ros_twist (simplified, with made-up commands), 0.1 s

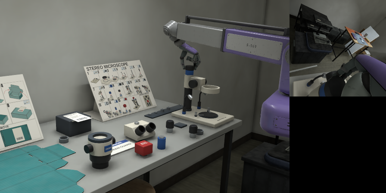R 660 -431 266, 0 0 -100, -83 -56 0, 42, tips 15 18 122, 24 75 124, 7 75 124, -8 29 71, -16 30 60. Base. Camera -48 1162 530, 51 -82 -24, -85 -53 3

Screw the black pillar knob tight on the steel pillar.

twist: {linear: {x: 0.000, y: 0.000, z: 0.000}, angular: {x: -0.01, y: -0.01, z: 0.82}}
gripper: {position: 0.044}
thumb: {thumb_x: 0.000, thumb_y: 0.000, thumb_z: 0.000}
index: {index_x: 0.000, index_y: 0.000, index_z: 0.000}
middle: {middle_x: 0.000, middle_y: 0.013, middle_z: -0.007}
ring: {ring_x: 0.000, ring_y: 0.000, ring_z: 0.000}
little: {little_x: 0.000, little_y: 0.000, little_z: 0.000}
cmd_vel: {linear: {x: 0.000, y: 0.000}, angular: {z: 0.00}}
